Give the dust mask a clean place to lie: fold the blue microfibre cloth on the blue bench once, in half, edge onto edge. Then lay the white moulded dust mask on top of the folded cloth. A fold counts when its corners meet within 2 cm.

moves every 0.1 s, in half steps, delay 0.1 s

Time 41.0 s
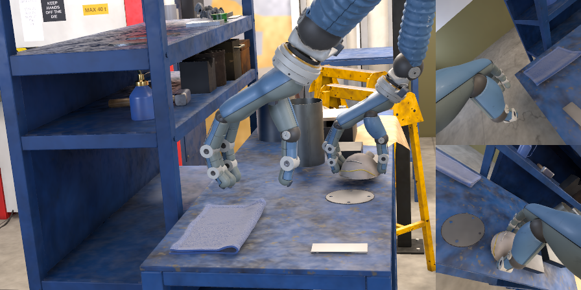C513 R587635752500600500407500537100t527507698i537636700m507631699r478629693e641474700 L509592591500600500593500463080t526478698i537372700m507372700r478371694e588474491

Re519488506
hold
R500498498
hold
R501494494
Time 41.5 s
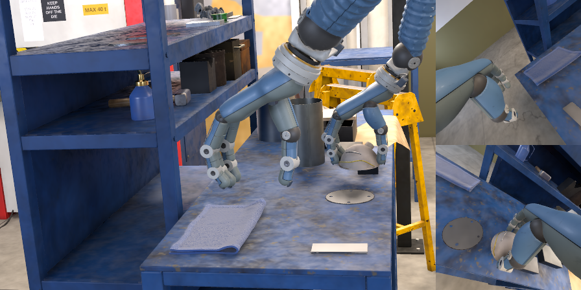C513 R586630753500600500407500537100t527507698i537636700m507630699r478628693e647469699 L509592591500600500593500464080t526478698i537372700m507372700r478371694e588475491

R490484483
R471474471
R445472450e479494468
R422476434e464500456
R408482420500498500500e455506449
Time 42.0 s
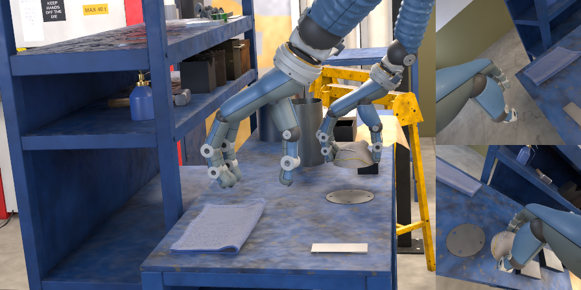C513 R580626747500600500407500537100t527507698i537636700m507630699r478628693e646467696 L509592591500600500593500464080t526478698i537372700m507372700r478371694e588474491

R402486415502496500500e451512447
R404488414e453516451
R402488415500494502500e456518455
R402486415500494502500e460520462
R402488415500494502500e461522468
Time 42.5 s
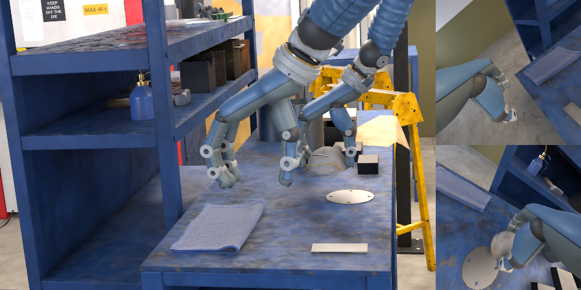C513 R556624727501600500406501535100t527507698i537636700m507630699r478628693e636467681 L509592591500600500593500464080t526478698i537372700m507372700r478371694e588474491

R402488413500494504500e462524474
R400488413500494504500t499505500e464528478
R400488415500494504500e465530486
R402488415500494504500e466534495
R402488415500494504500
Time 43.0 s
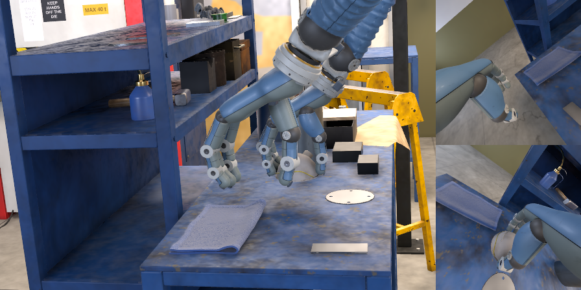C513 R534623709502600500405501531100t526507698i537636700m507630699r478628693e630471675 L509592591500600500593500464080t526478698i537372700m507372700r478371694e588474491

R402490415
R402492415500496504500
R402492417500494504500
R400492417e453562503
R400494419499496506500
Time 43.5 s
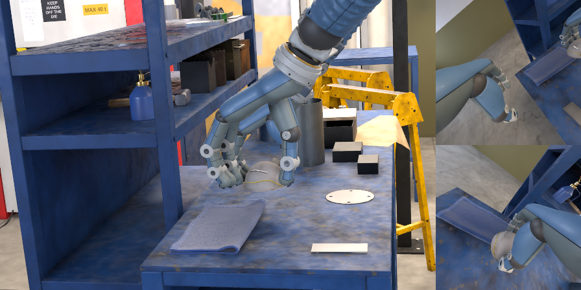C513 R513622692502600501404502528100t526507698i537636700m507630699r478628693e625477676 L509592591500600500593500464080t526478698i537372700m507372700r478371694e588474491

R402498417499496506500
R404502418499496506500
R409510424e444586482
R420520433e444588476
R448540456e450582475
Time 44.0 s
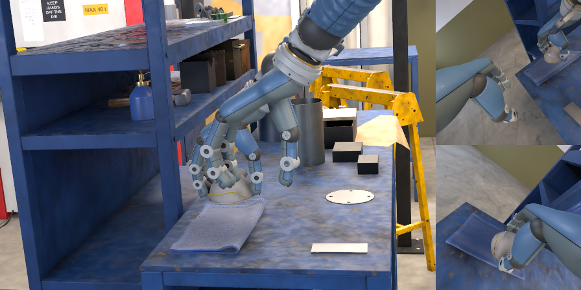C513 R490624673502600500403502526100t526507698i537636700m507630699r478628693e613493672 L509592591500600500593501464080t526478698i537372700m507372700r478371694e588474491

R476558477e458574480
R496566496e466564482
R504560502e471558489
R504546502e477550492
R504534502e480546496
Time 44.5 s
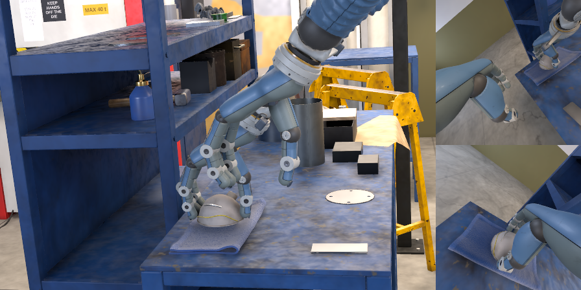C513 R486636670500600500403500526100t526507698i537636700m507630699r478628693e607502668 L509592591500600500593500464080t526478698i537372700m507372700r478371694e588474491

R504520500e486538501
R504506500t500506500i500498500r500499500e489530505
Re491526509
hold
hold
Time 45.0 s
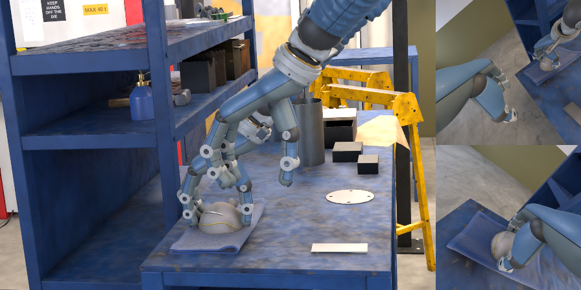C513 R486639670500600500403500526100t526507698i537636700m507630699r478628693e606504666 L509592591500600500593500464080t526478698i537372700m507372700r478371694e588474491

Ri500498500m500495500
Rt500503500i500502500m500501500r500505501
Rt500496501i500510501m500513501r500517501
Rt500491500i500513500m500520500r500523500
Rt500490500i500513500m500518500r500519499
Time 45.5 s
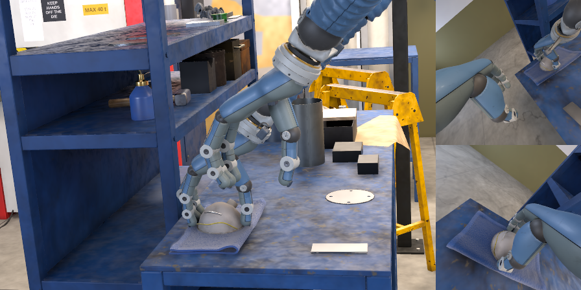C513 R486639670500600500403500526114t526504698i537645700m507642700r478643695e606504666 L509592591500600500593500464080t526478698i537372700m507372700r478371694e588474491

Ri500507499
Rt500498500
hold
R504494498
R504478498
R504454498e506500523
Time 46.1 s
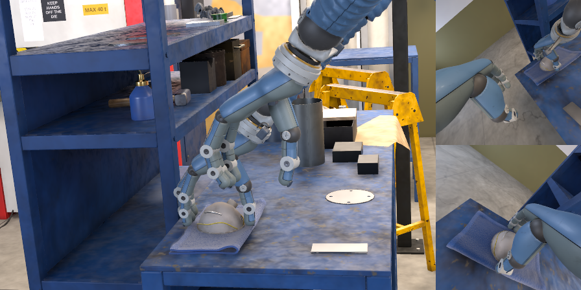C513 R486639670500600500403500526128t526498698i537652700m507652700r478653694e607503666 L509592591500600500593500464080t526478698i537372700m507372700r478371694e588474491

R504424498e513484530
R508400499e522470537
R522384502e532454540
R540380506e542442541
R565392513e552430538
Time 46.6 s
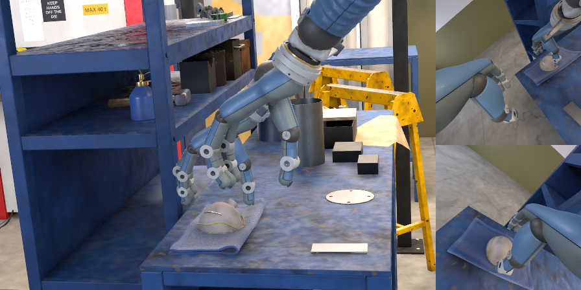C513 R488621671499600501403499526128t526498698i537652700m507652700r478653694e614489670 L509592591500600500593500463080t526478698i537372700m507372700r478371694e588474491

R588408519e561424534
R606426525e565424531
R612438526e567430529
R608450523e561444530
R596460520e555458532
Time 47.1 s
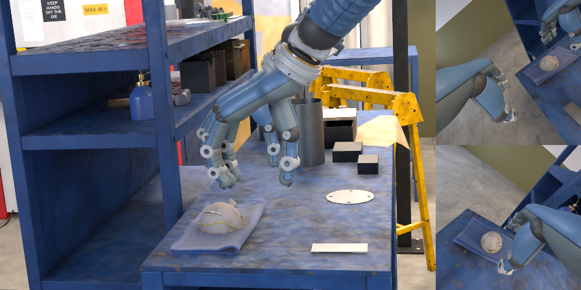C513 R508602676497600500403497526128t526498698i537652699m507652700r478653694e632467670 L509592591500600500593500464080t526478698i537372700m507372700r478371694e588474491

R579470516e543472535
R561478512e530486537
R538486506e512500537
Re498512536 L502498498
hold
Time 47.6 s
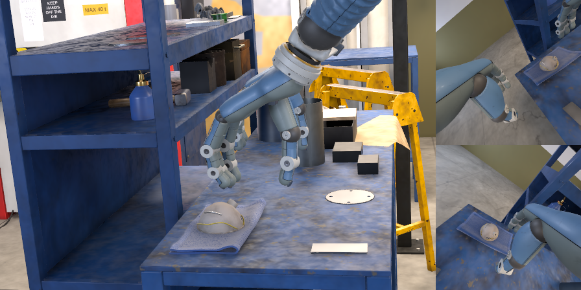C513 R522597679498600500403498526128t526498698i537652699m507652700r478653694e641459671 L509592591500600500593500464080t526478698i537372700m507372700r478371694e588474491

hold
hold
hold
hold
hold
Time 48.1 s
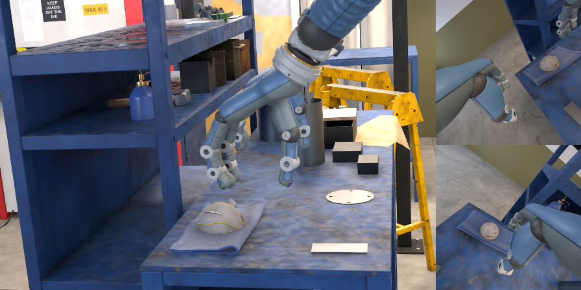C513 R522597680500600500403500526128t526498698i537652699m507652700r478653694e641460672 L509592591500600500593500463080t526478698i537372700m507372700r478371694e588474491

R504498498
hold
hold
hold
hold
hold
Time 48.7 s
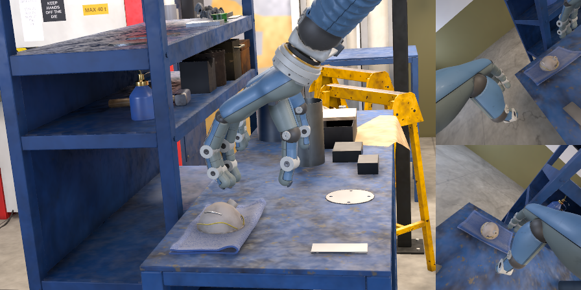C513 R522597679500600500403500526128t526498698i537652699m507652700r478653694e641460672 L509592591500600500593500464080t526478698i537372700m507372700r478371694e588474491

hold
hold
hold
hold
hold
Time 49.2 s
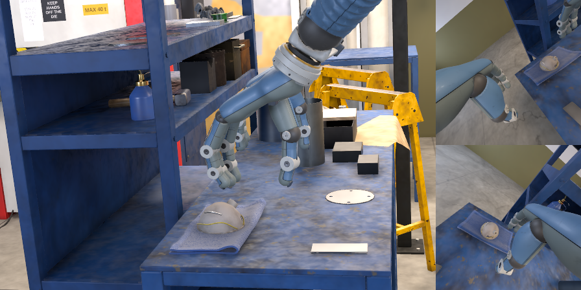C513 R522597679500600500403500526128t526498698i537652699m507652700r478653694e641460672 L509592591500600500593500464080t526478698i537372700m507372700r478371694e588474491

done
